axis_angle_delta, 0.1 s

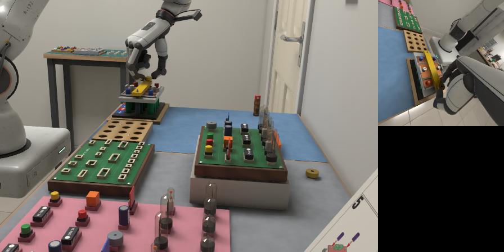R 374 359 88, 0 1 -100, -71 -70 -1, 11, tips 24 43 155, 25 90 157, 9 61 98, -14 58 86, -30 56 79. Base. Camera 610 -862 338, -8 95 -31, 100 9 4

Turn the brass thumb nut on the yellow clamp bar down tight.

position: -0.1 -0.1 0.0; rotation: -0.01 -0.01 1.00 25.5; thumb: 0.0 0.1 0.0; index: -0.1 0.0 0.0; middle: 0.0 0.1 0.7; ring: 0.0 -0.1 0.6; little: 0.1 0.0 0.1
base: 0.0 0.0 0.0
